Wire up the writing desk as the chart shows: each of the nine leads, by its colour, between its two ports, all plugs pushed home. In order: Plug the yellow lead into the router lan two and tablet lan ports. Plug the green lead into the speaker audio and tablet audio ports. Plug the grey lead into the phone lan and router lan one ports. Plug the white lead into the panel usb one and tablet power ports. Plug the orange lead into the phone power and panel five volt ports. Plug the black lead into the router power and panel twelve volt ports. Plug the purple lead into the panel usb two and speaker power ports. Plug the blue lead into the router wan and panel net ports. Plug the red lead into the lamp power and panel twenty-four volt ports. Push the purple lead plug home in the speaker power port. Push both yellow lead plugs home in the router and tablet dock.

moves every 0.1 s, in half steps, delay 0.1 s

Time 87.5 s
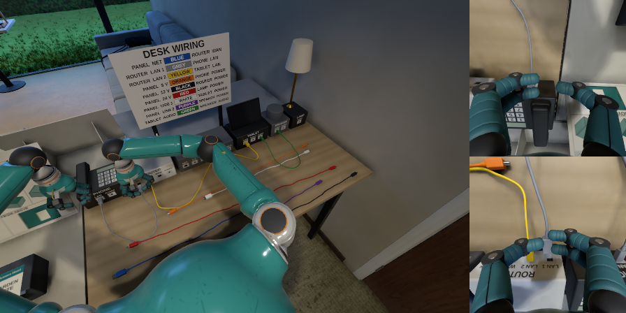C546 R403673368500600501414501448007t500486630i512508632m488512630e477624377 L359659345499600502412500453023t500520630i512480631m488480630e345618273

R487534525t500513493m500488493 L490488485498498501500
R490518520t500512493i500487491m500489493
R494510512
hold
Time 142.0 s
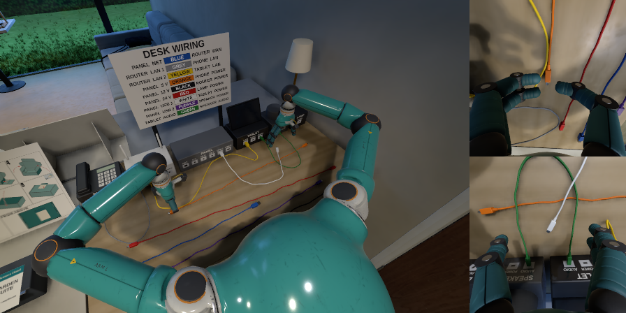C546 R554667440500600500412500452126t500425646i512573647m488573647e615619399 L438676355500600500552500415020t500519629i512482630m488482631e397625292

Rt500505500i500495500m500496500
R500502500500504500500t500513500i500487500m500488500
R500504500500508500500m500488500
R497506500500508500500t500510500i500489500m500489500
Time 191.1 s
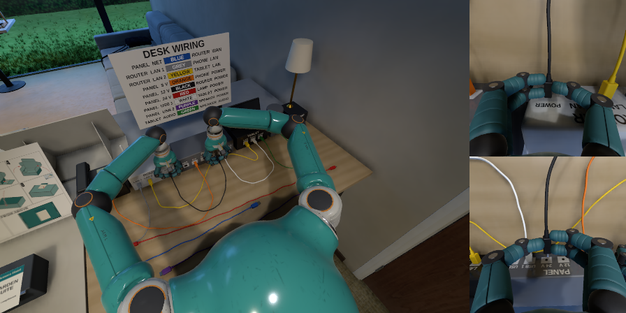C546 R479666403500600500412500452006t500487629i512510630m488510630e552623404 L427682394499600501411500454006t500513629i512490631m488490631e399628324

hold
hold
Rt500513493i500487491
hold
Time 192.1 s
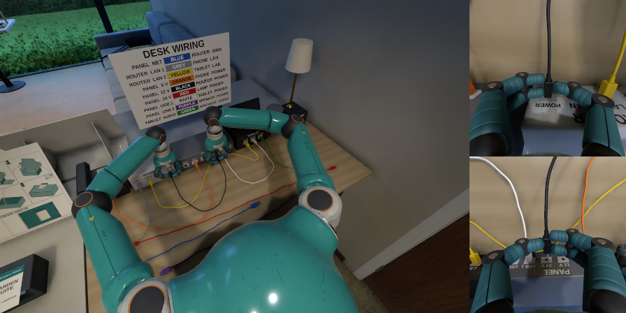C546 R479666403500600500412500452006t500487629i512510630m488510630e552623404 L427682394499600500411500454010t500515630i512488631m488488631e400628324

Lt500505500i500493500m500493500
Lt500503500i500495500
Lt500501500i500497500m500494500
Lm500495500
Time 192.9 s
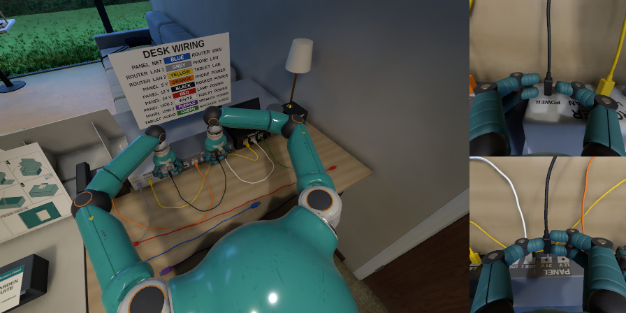C546 R479666403500600500412500452006t500487629i512510630m488510630e552623404 L427679394499600501411500454022t500519630i512482631m488479630e400627324

R497500500 L509434473m500502501
R482500496497500502500 L501432453499498498500e475460469
R465502494495498507500 L492438438m500503501
R453520501493498511500 L484450431497498500500
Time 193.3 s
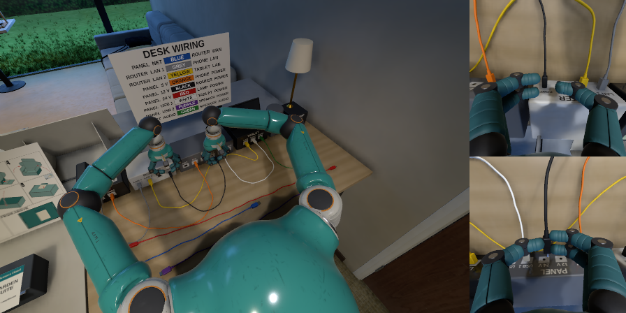C546 R476666403498600499412498452006t500487629i512510630m488510630e551623404 L428665387500600501412500453021t500519630i512482631m488481631e397620321

R450542511493498513500 L482464435497498500500m500501500
R462552522493498511500 L483472450500498500500
R475554527496498508500 L488482461
R485542527 L494490479
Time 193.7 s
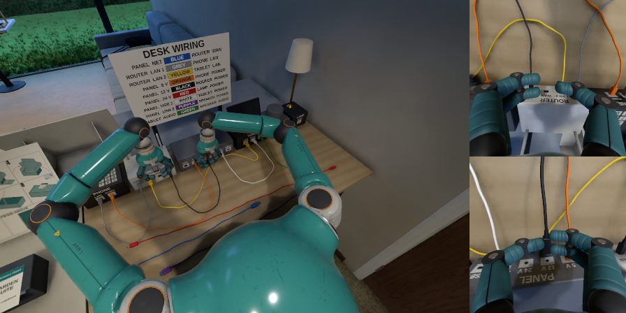C546 R467675406491599493414489451006t500487629i512510630m488510630e546629404 L424658374499600501412500452020t500519630i512482631m488482631e389616310

R489524521500500503500
R493508513 L500500500
hold
R500500500
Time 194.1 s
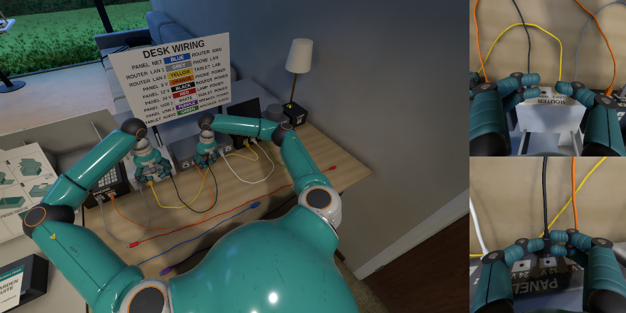C546 R465680409489599493414487451006t500487629i512510630m488510630e544632404 L424657372500600500412500452020t500519630i512482631m488482631e388615308

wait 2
R498500504503500500500
R495500509504500502500
R494500512
R494500512
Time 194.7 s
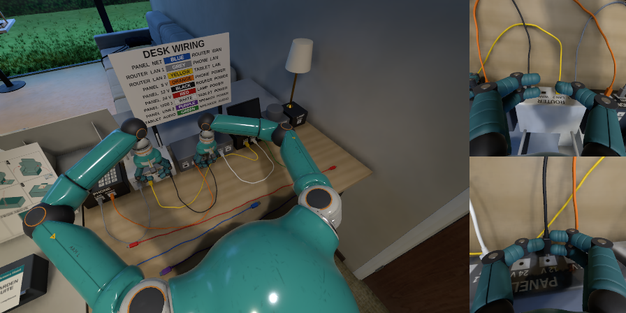C546 R464680410488599494414487451006t500487629i512510630m488510630e544632403 L424657372500600500412500452020t500519630i512482631m488482631e388615308

R493500511
R493500511
R496500508
hold
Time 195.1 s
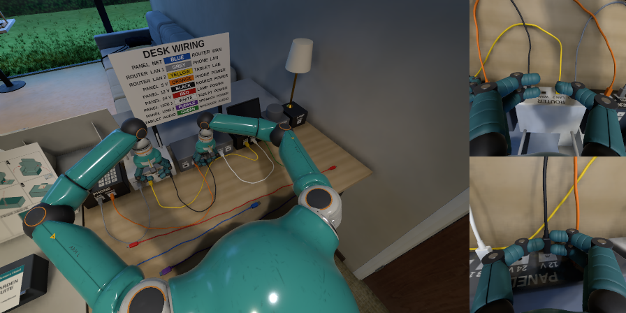C546 R463680413488599494414487451006t500487629i512510630m488510630e543632403 L424657372500600500412500452020t500519630i512482631m488482631e388615308

hold
R496498508
R493498513
R492500516
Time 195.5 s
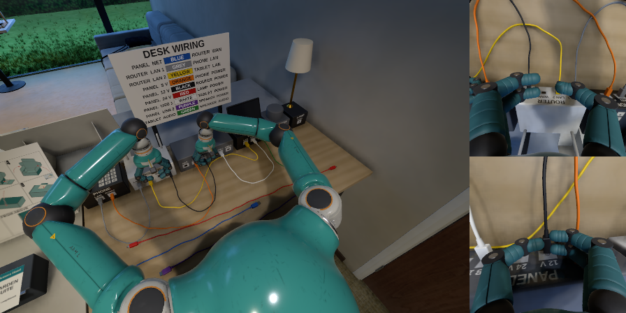C546 R463680413488599494414487450006t500487629i512510630m488510630e542632403 L424657372499600500412500452020t500519630i512482631m488482631e388615308

R491500517
R492500516
R496500511
R500500503
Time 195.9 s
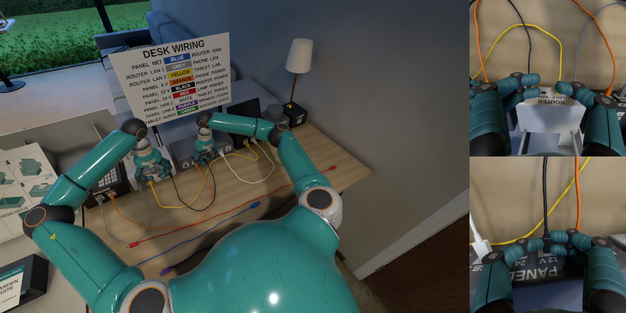C546 R462680415488599494414487450006t500487629i512510630m488510630e541632403 L424657372499600500412500452020t500519630i512482631m488482631e388615308

R505500496
R503500498
R498498501
hold
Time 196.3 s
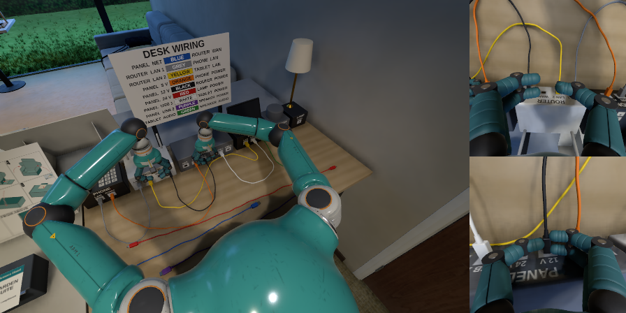C546 R462680414488599495414487450006t500487629i512510630m488510631e542632403 L424657372500600500412500452020t500519630i512482631m488482631e388615308

hold
hold
Rt500507496i500493496m500494496 L494504489500488500500t500502500i500498500m500498500
R500496503t500500501i500499500m500499500 L489508476500476500500
R500482500t500498500i500501500m500501500 L485512468499470498500
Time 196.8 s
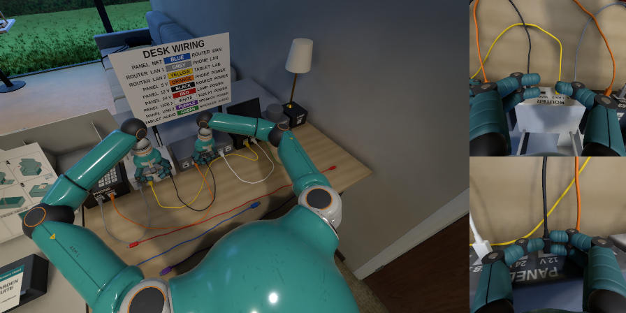C546 R462680414488599495414487450006t500486629i512510630m488510631e541632403 L423657371499600500414500449021t500519630i512481631m488482631e387615307

R503462495500502500500t500497500i500503500m500503500 L485514468499468498500
R513444485500512500500t500497499i500504499m500504499 L485512468500468500500
R527440476500522500500t500495500i500507500m500508500e529466505 L487512467500468500500
R548456477500530500500t500497500m500506500 L486512466500468500500e484496464
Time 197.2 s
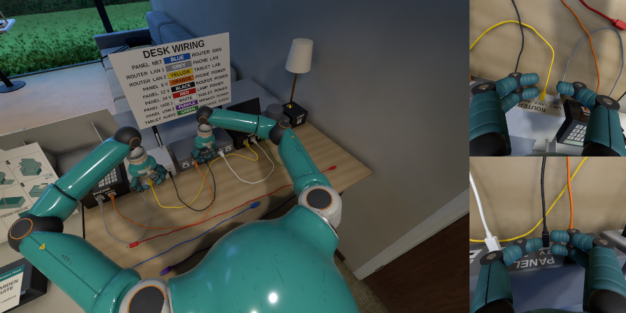C546 R463673413488599495412487454012t500484630i512512630m488512631e543629403 L420660365500600500428500430024t500521630i512480631m488480631e383616300

R569478484499536498500t500498500 L486512466499468498500
R578492490499538498500 L485510468499468498500
R582500491499536498500i500501500 L484514467498468501500
R581500493500536500500 L484512467498466501500
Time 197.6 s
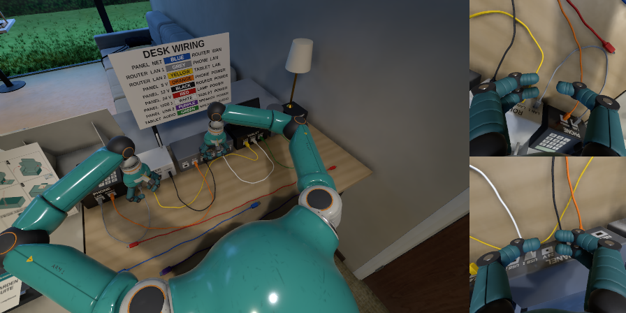C546 R477666409487599499403487477020t500481629i512518630m488518631e557625404 L417663357500600500447500415024t500521630i512480631m488480631e380616293

R578500492500534500500 L487512467500468500500
R566498494497528500500 L485512468500472500500
R552500495497520500500 L485510471500478500500
R529500498 L491508482499488498500
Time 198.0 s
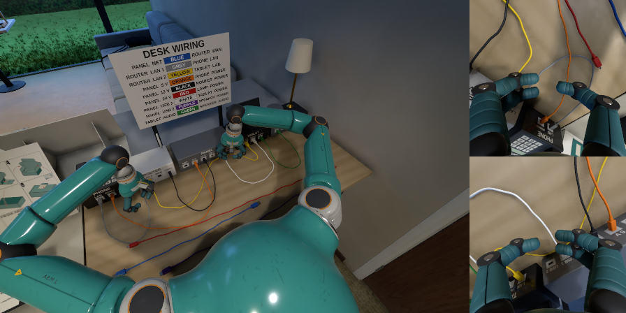C546 R493666408487599502401487502021t500480630i512518630m488518631e574624402 L414665350499600500469500405024t500521630i512480631m488480631e378616285

R509500498
hold
hold
B499500500
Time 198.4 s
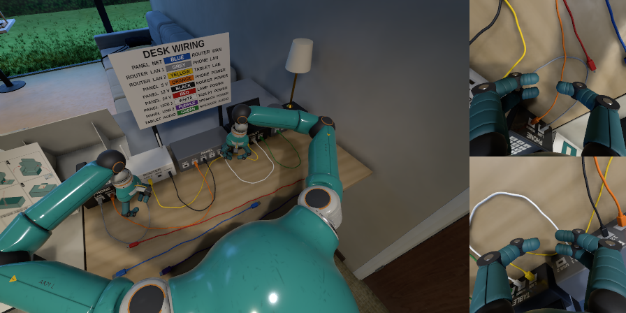C546 R497666407487599502401487506021t500480630i512518630m488518631e578623401 L413666348500600500474500404024t500521630i512480631m488480631e377616282

B493496500
B482489500
B470481500
B460474500
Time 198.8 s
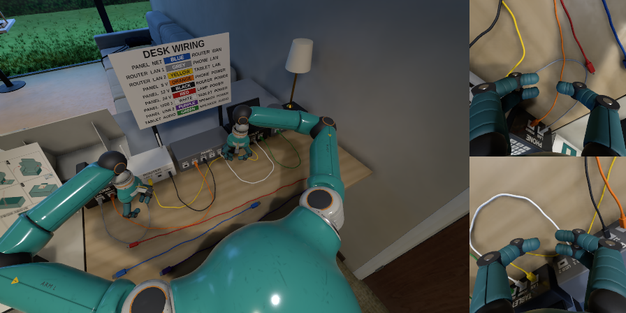C546 R499667406487599502401487506021t500480630i512518630m488518631e581623400 L415667346500600499474499404024t500521630i512480631m488480631e380616280

B453470501
B451468501
B452469500
B456472500
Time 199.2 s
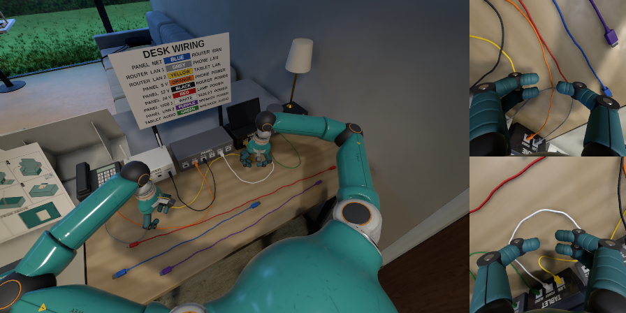C546 R520666395487599502401487505021t500480630i512518630m488518631e601623389 L436666335500600500474500404024t500521630i512480631m488480631e401616270

B463477500
B474484500
B486491500
hold
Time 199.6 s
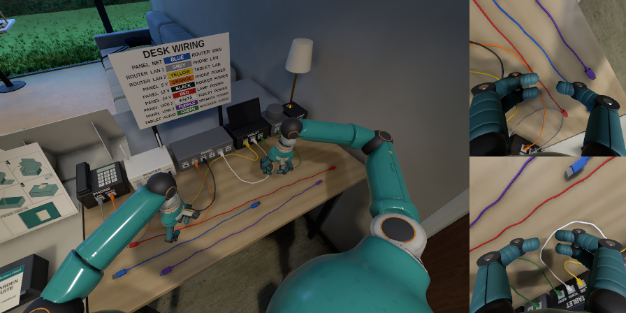C546 R538666385486599502401486505021t500480630i512518630m488518631e618623380 L454666326500600500474500404024t500521630i512480631m488480631e418616261

hold
hold
hold
hold
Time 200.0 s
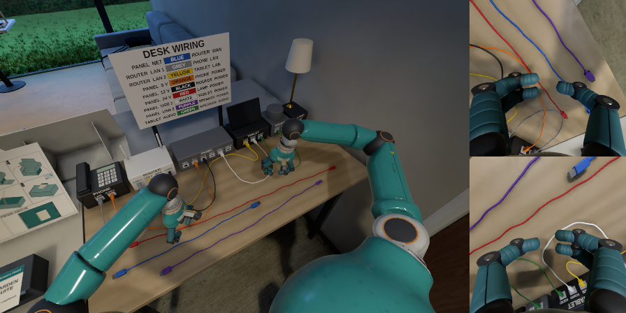C546 R538667385487599502401487505021t500480630i512518630m488518631e619623380 L454667326500600500474500404024t500521630i512480631m488480631e419616260

hold
hold
R518500501499510498500 L494500489500490500500
R538500500500522497500 L489500476500480500500
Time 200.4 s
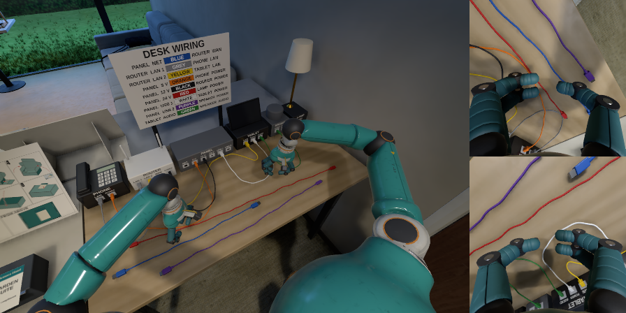C546 R539666385487599502401487506021t500480630i512518630m488518631e619623380 L454666326500600500474500403024t500521630i512480631m488480631e419616260

R554500501499530496500 L487500467500474500500
R562500502499534496500 L484500464500472500500
R568500503498536494500 L483500465500470500500
R568500503498536494500 L483500465500470500500
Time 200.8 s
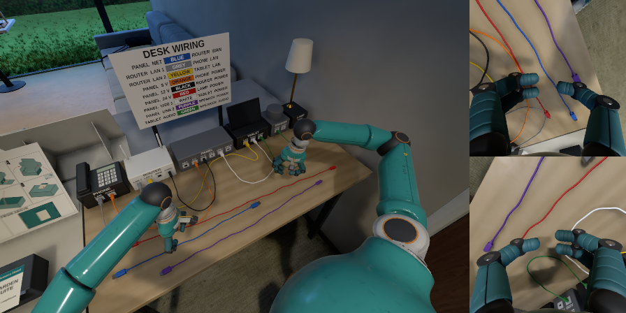C546 R551666386490599504405490529021t500480630i512518630m488518631e628621376 L451666318500600500494500400024t500521630i512480631m488480631e418615253

R568500503496536495500 L483500465500470500500
R568498503496536495500 L484502464500470500500
R568500503496538495500 L484506464499472498500
R565502502496538495500 L484512467499472498500
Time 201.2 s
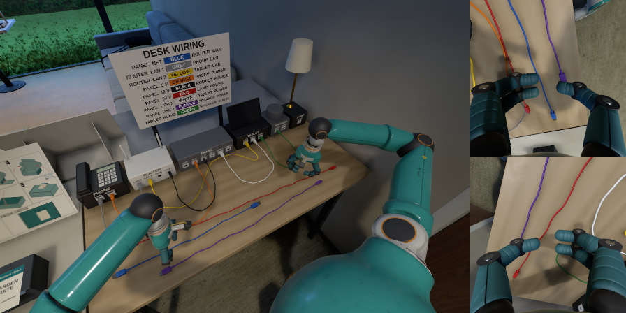C546 R566666386495600504416494554021t500480630i512518630m488518631e640617370 L448667311500600500517500401024t500521630i512480631m488480631e418614243

R565506502496536495500 L485520471500470500500
R564514503496536495500 L487526474500470500500
R558526503498536497500 L490530477500470500500
R550536502498534497500 L490530480498472501500
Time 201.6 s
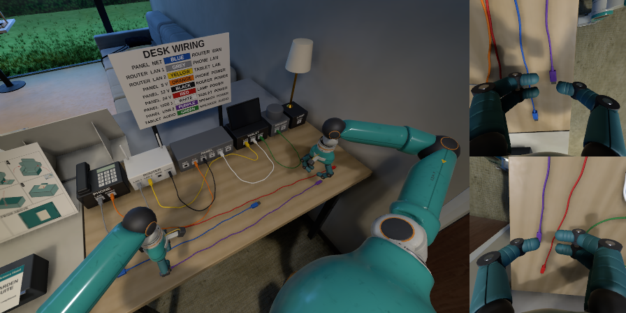C546 R580669387498600502435498576021t500480630i512518630m488518631e650613362 L444671304500600500538500408024t500521630i512480631m488480631e418613235

R540534502496526498500 L492528483500480500500
R528528501497516500500 L493522488500486500500
R516516500499508498500 L497512492
hold
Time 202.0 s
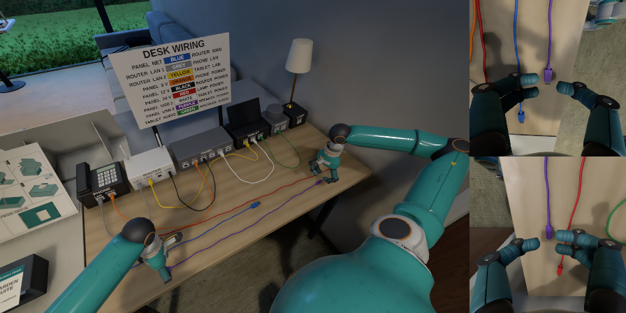C546 R588675387500600500448500586021t500480630i512518630m488518631e655611356 L443677301500600500551500414024t500521630i512480631m488480631e419613230

hold
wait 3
L498500501
hold
L498500501
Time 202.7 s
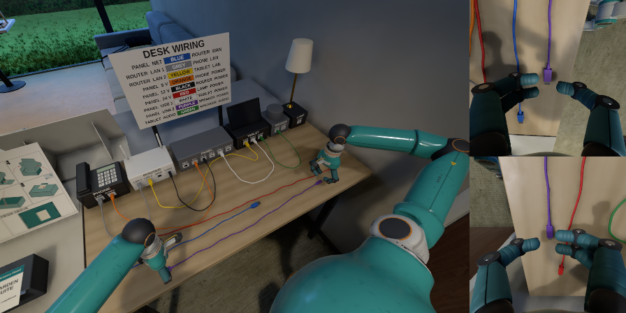C546 R588676387500600500449500586021t500480630i512518630m488518631e655611356 L443677301500600500551500414024t500521630i512480631m488480631e419613230

hold
hold
R498518501 L502518499
R498534504 L503534500
R498544504 L503544500
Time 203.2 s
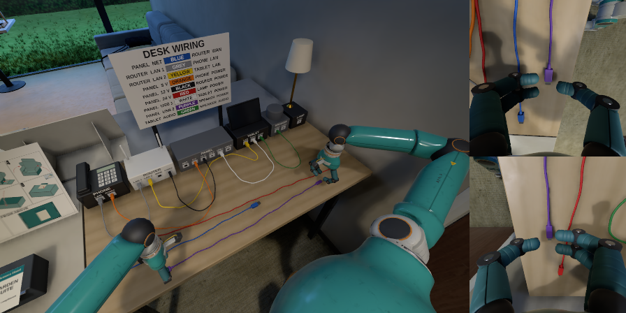C546 R588677387500600500449500586021t500480630i512518630m488518631e655611356 L443678301500600500551500414024t500521630i512480631m488480631e419614230

R498544504501502502500 L501544502
R498538501 L500536500
R499526498 L500524500
R499512498 L500512500
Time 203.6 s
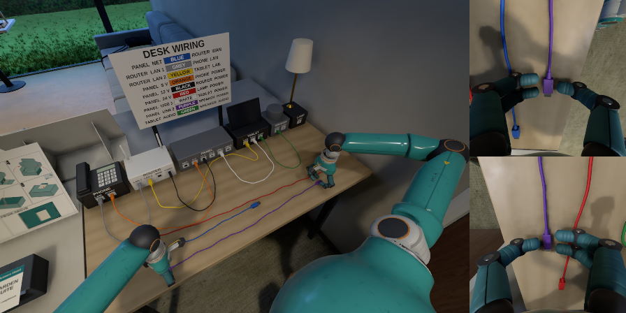C546 R588686388500600500449500586021t500480630i512518630m488518631e654614358 L443687301500600500551500414024t500521630i512480631m488480631e418616232

R500504500
hold
hold
Rt500505500i500496500m500496500 Lt500495500i500505500m500505500
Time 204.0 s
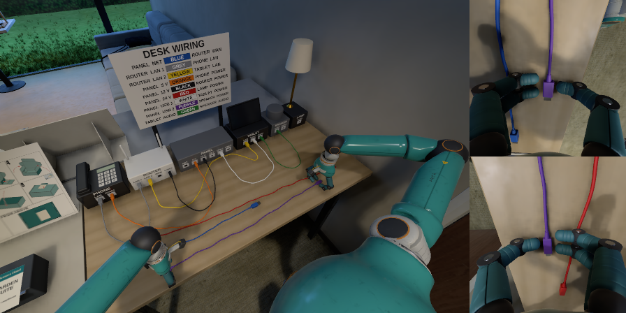C546 R588688388500600500449500586021t500480630i512518630m488518631e654614358 L443689301500600500551500414024t500521630i512480631m488480631e418617232

Rt500506500i500495500m500495500 Lt500494500
R500498500m500495500 Li500506500m500505500
Rt500504500i500495500m500495500 Lt500496500i500506500m500506500
Rt500503500i500495500m500495500 Li500506500m500506500
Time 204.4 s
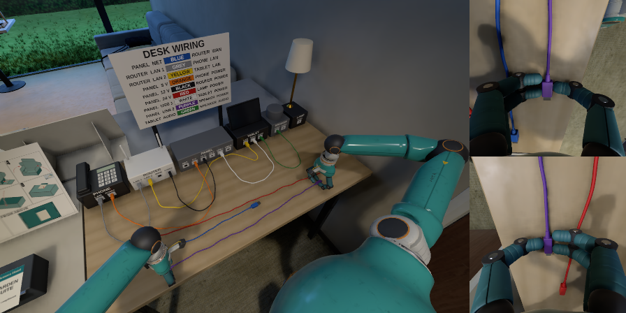C546 R588688388500600500449500586011t500486630i512514630m488514631e654614358 L443689301500600500551500414014t500516630i512485631m488485631e418617232

Rt500503500i500495500m500495500 Lt500502499i500506499m500500499
Rt500498499i500495500m500500499 Lt500499498i500502498m500503498
Ri500495500 L500502500t500492495i500506496m500507496
Rt500503498i500498499m500496498 Lt500487492i500508494m500511494
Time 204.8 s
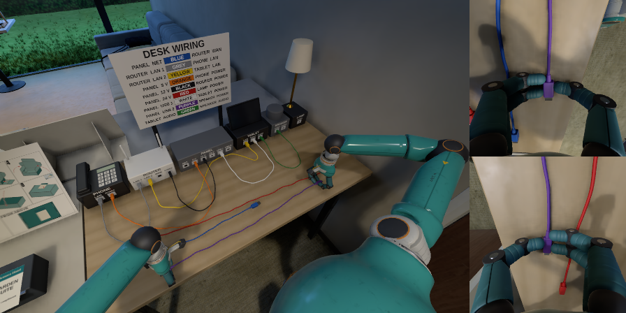C546 R588687388500600500449500586008t500486630i512509631m488512631e654614358 L443689301500600500551500414012t500517629i512489631m488487631e418617232

Rt500510495i500496496m500492496 Lt500490495i500506497m500508496
Rt500511495i500496496m500491496 Lt500490494i500507497m500510495
Rt500510494i500493495
Rt500511493m500491495 Lt500489494
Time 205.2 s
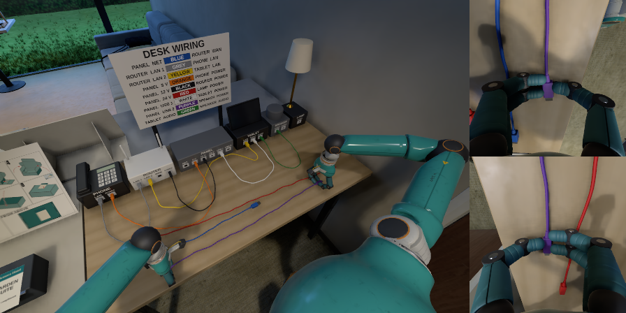C546 R588688388500600500449500586006t500487629i512509631m488511630e654614358 L443689301500600500551500414009t500515629i512490630m488487630e418617232

Ri500492495m500490495 Li500507497m500511495
hold
Rt500512493i500491495 Lt500488493i500508496m500512494
R501498502m500489495 L500498500
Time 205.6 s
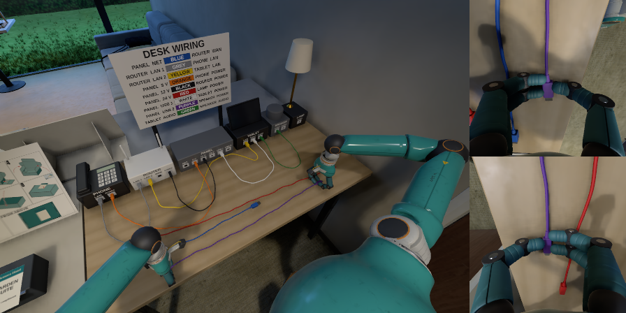C546 R588687388500600500449500586006t500487629i512509631m488511630e654614358 L443689301500600500551500414009t500514629i512490630m488487631e418617232

R500486500i500491494m500489494 L500482500
R497470502500498500500i500490494 L502462503500504500500m500513493
R487452505500486500500t500513492m500488493 L511442514500514500500t500487492i500509495
R475440507500476500500 L522428528500524500500e499486531
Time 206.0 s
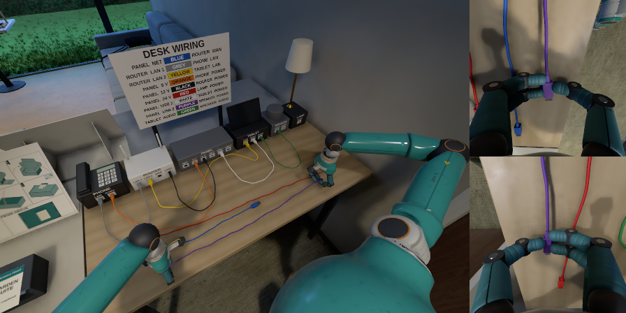C546 R587683388500600500448500585006t500487630i512509631m488511631e655613358 L444683302500600500549500413008t500514629i512490630m488487631e418616232

R465436510499470498500i500490493 L532420541500532500500t500486491i500511494e498486550
R458436515499468498500i500489493e466504532 L539420550500534500500m500514493e498490565
R454438516500468500500t500514491m500487492e460504534 L547430560499534498500t500485491e501494586
R451438515500468500500i500488492 L553438568499534498500i500512493
